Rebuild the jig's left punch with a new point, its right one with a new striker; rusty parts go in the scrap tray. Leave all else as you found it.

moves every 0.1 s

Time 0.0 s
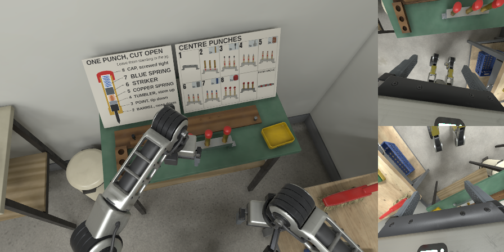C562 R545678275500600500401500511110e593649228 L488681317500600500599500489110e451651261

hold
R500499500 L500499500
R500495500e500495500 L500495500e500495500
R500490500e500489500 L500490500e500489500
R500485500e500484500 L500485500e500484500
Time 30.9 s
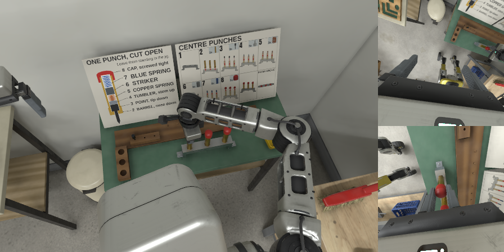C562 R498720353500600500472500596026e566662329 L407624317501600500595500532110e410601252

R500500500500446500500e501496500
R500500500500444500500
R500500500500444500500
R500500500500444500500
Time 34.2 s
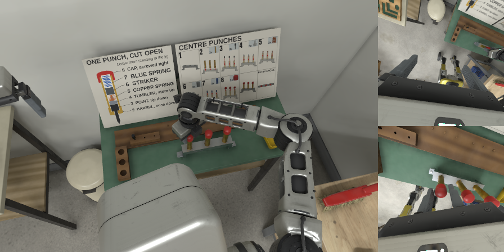C562 R498720353500600500581500559037e566659329 L407624317501600500595500532110e410600252

R500500500500554500500
R500500500500555500500e501498500
R500501500500555500500
R500500500500556500500
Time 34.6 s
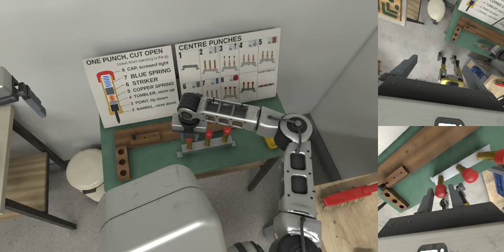C562 R498720353500600500598500481037e566659329 L407624317501600500595500532110e410601252

R500500500500556500500
R500500500500556500500e500498500
R500500500500556500500
R500500500500555500500
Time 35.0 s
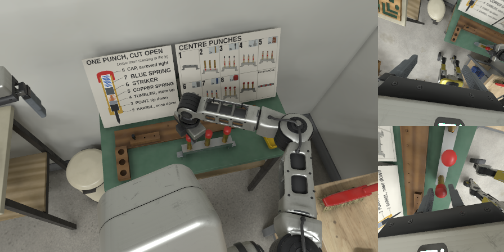C562 R498720353500600500552500415037e566659329 L407624317501600500595500532110e410601252

R500500500500555500500
R500500500500556500500
R500500500500556500500e500499500
R500500500500556501500
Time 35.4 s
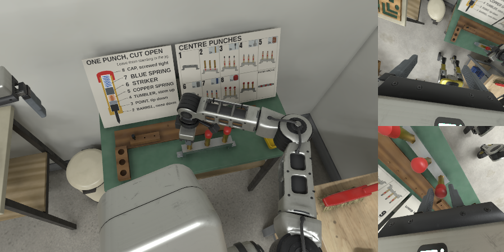C562 R498720353500600500472500404037e566660329 L407624317501600500595500532110e410601252

R500500500500556501500
R500501500500555500500
R500500500500555500500e500498500
R500499500500556500500
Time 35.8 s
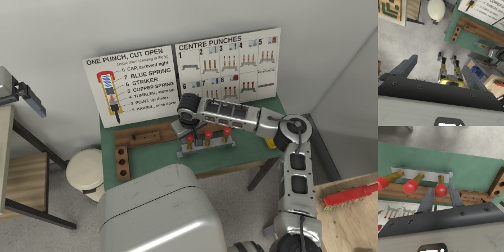C562 R498720353500600501411500455037e566660329 L407624317501600500595500532110e410601252

R500499500500556501500
R500501499499552501500
R500501500499533500500
R500500500500512500500
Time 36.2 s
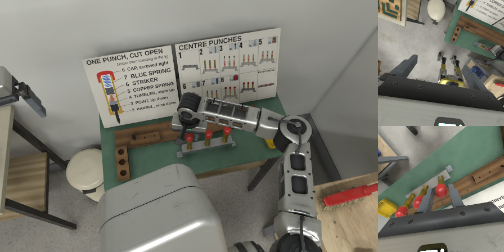C562 R498720353500600500401500514037e566661329 L407624317501600500595500532110e410601252

hold
R500500500500500500463
hold
hold
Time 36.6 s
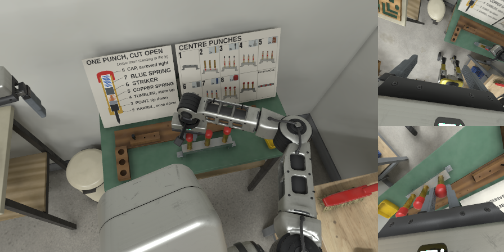C562 R498720353500600500401500515026e566661329 L407624317501600500595500532110e410601252

hold
R500500500500496500500
R500500500500477500500e501495500
R500500500500456500500
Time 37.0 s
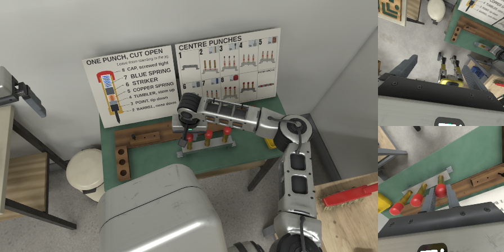C562 R498720353500600500400500491026e566660329 L407624317501600500595500532110e410601252

R500500500500446500500
R500500500500444500500
R500500500500444500500
R500500500501444500500e501496500
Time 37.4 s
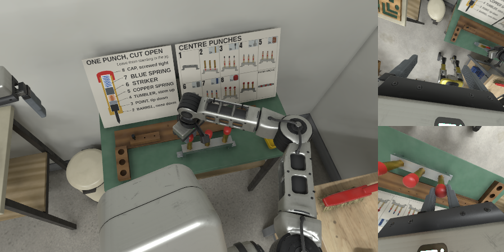C562 R498720353500600500439500421026e566660329 L407624317501600500595500532110e410601252

R500500500501444500500
R500500500500444500500
R500500500500445499500
R500500500501444499500e500498500
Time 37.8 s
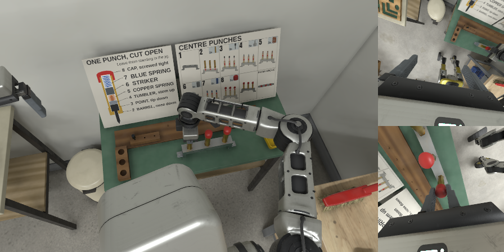C562 R498720353500600500517500401026e566660329 L407624317501600500595500532110e410601252

R500501500501444500500
R500501500500444500500
R500501500500444500500e500499500
R500501500500444500500
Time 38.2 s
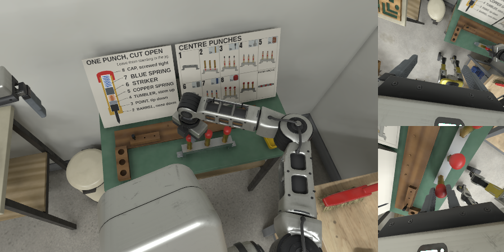C562 R498720353500600500584500446026e566659329 L407624317501600500595500532110e410601252

R500501500501444500500
R500501500501445500500e501497500
R500501500500445500500
R500501500500444500500
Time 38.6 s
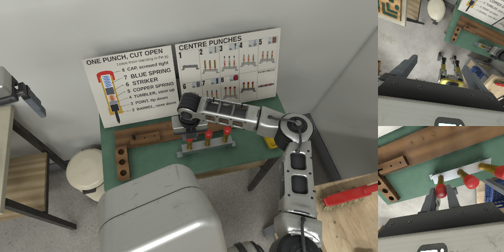C562 R498720353500600500599500515026e566658329 L407624317501600500595499532110e410601252

R500501500500444500500
R500501500500448500500
R500501500500467500500
R500501500500488500500
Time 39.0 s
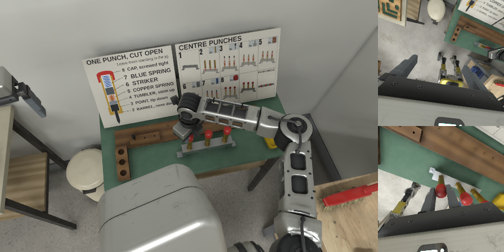C562 R498720353500600500565500576026e566659329 L407624317501600500595500532110e410601252

hold
hold
R500497500
R500491500e501493500
R500478500e501486501
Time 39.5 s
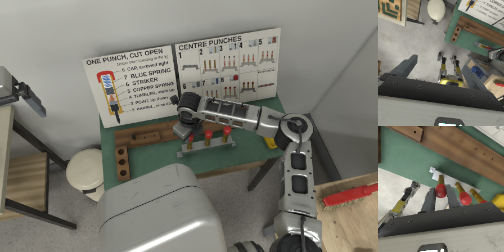C562 R498718353500600500565500576026e566658329 L407624317501600500595500532110e410601252

R500469500
R500471500
R500479500
R500489500
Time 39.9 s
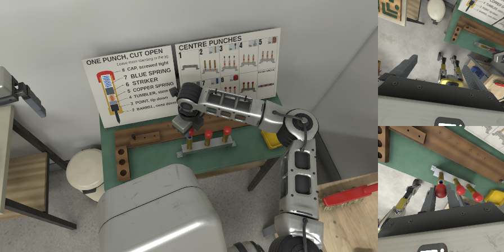C562 R498708353500600500565500576026e566652329 L407624317501600500595499532110e410601252

hold
hold
hold
R497505499500504500500
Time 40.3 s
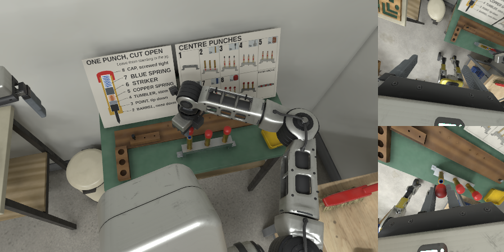C562 R498706353500600500566500576026e566652329 L407624317501600500595500532110e410601252

R493510497500509500500
R483517491500511500500
R474522486500512500500
R469527484500512500500
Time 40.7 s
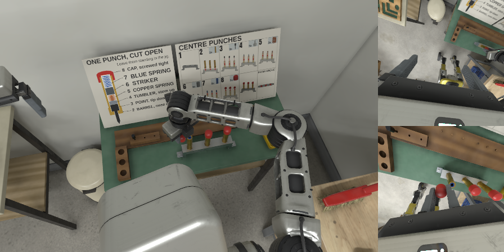C562 R490714349500600500577500563026e561655329 L407624317501600500595500532110e410601252

R468532484500511500500e473514501
R473538486500509500500e474516500
R479542489500508500500e480520498
R484547492501507500500e482523497
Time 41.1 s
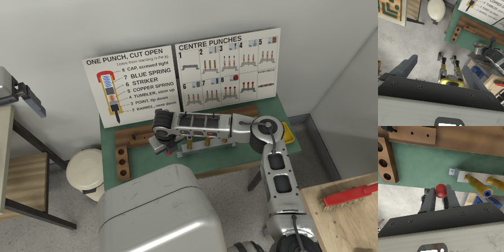C562 R479731343500600500585500552026e550663329 L407624317501600500595500532110e410601252

R487547494501506501500
R490543495500504501500
R493537496500503500500
R496528497500502500500
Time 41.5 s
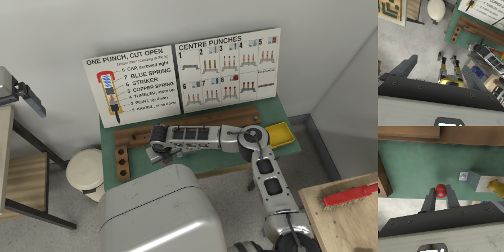C562 R475749341500600500588500547026e543673327 L407624317501600500595500532110e410601252

R498520499
R500513501
R500509500
R500504500
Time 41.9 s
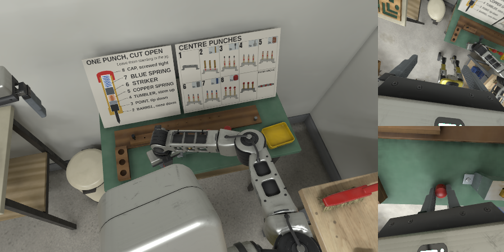C562 R475754341500600500588500547026e542677326 L407624317501600500595500532110e410601252

R500501499500500500514
hold
R500500500
hold
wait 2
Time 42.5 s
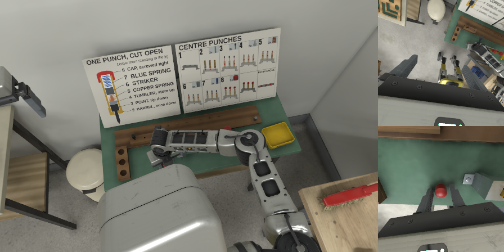C562 R475754341500600500588500547040e542677326 L407624317501600500595500532110e410601252

R500493500
R500484500
R501473501
R503464501500500500478e507479506
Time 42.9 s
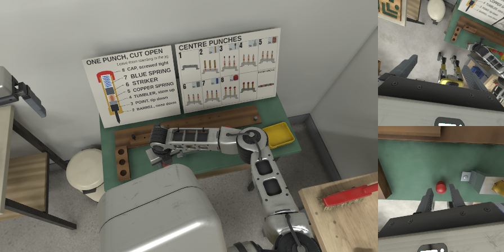C562 R475750341500600500588500547040e543674327 L407624317501600500595500532110e410601252

R506457503e511475506
R508452504e513475505
R509450505e514475504
R511449506e514475503
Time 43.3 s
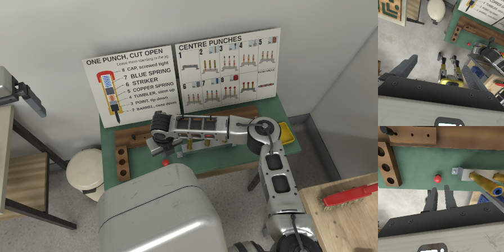C562 R478728342500600500588500547018e549663329 L407624317501600500595499532110e410600252

R513451507e514475502
R517457509e514478501
R528475514e525488499
R537493519e530495498
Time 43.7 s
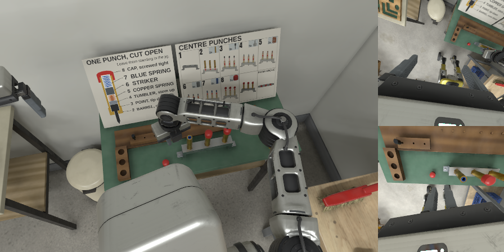C562 R484711346500600500588500547018e557654330 L407624317501600500595499532110e410600252

R536507519
R528511515
R516509507
hold
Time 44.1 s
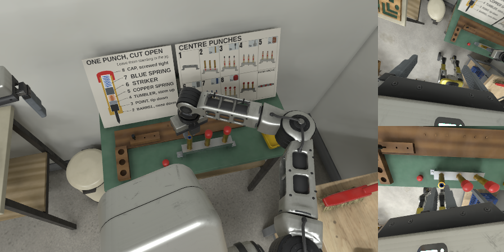C562 R498713353500600500588500547018e566655329 L407624317501600500595500532110e410601252

R500501500
hold
R500501500
R500506500
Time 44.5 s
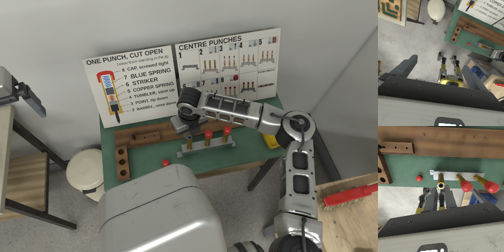C562 R498714353500600500588500547018e566655329 L407624317501600500595500532110e410601252

R500511500
R499513500
R499511500
R500508500
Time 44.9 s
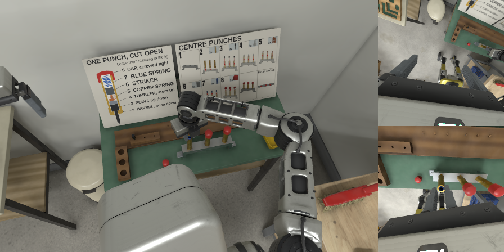C562 R498718353500600500588500547018e566658329 L407624317501600500595500532110e410601252

R500505500
hold
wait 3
R500502500
hold
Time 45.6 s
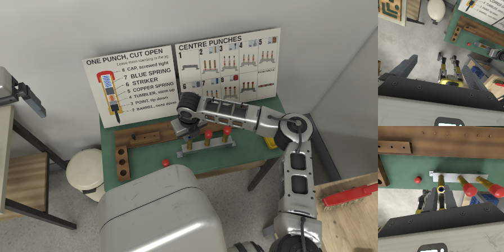C562 R498719353500600500588500547018e566658329 L407624317501600500595499532110e410601252

R500501500500500500491
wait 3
R501501500500500500496
hold
hold
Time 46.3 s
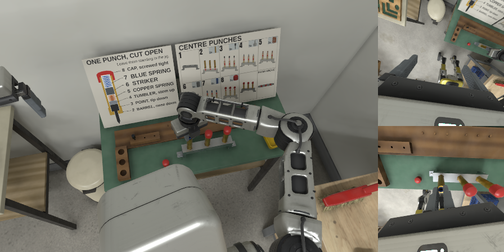C562 R498719353500600500588500547012e566658329 L407624317501600500595500532110e410601252

hold
R500495500
R500488500
R499478499
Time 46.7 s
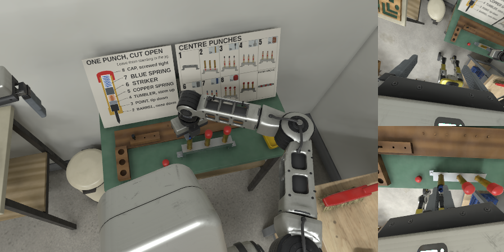C562 R498716353500600500588500547012e566657329 L407624317501600500595500532110e410601252

R498474494500501500500
R493481480500504500500
R486492468500506500500
R476499471500509500500e482497503
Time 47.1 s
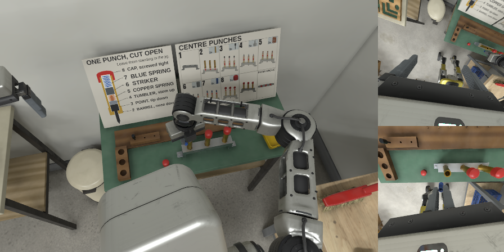C562 R494709344500600501591500541012e566654329 L407624317501600500595500532110e410601252

R467504481499511500500e473498503
R467516496499510500500 Le503499500
R473528509500507500500
R480537516500505501500
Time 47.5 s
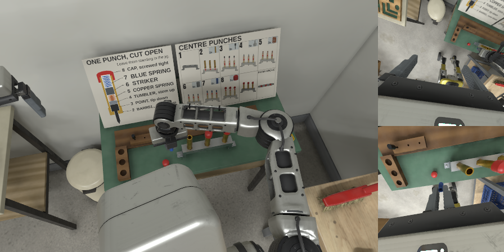C562 R481717343501600500596500528012e553656330 L407624317500600500595500532110e411600252

R484543518500504501500
R486545520501503500500
R486544520501503500500
R489540516
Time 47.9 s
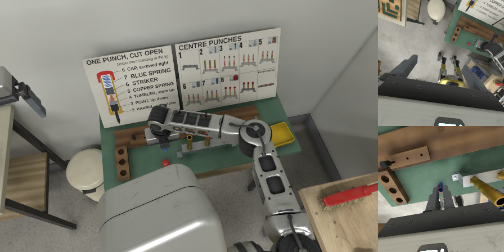C562 R475736351500600499597500523012e543666328 L407624317501600500595500532110e411600252

R492534512501502500500
R496526507
R499520503
R500514501
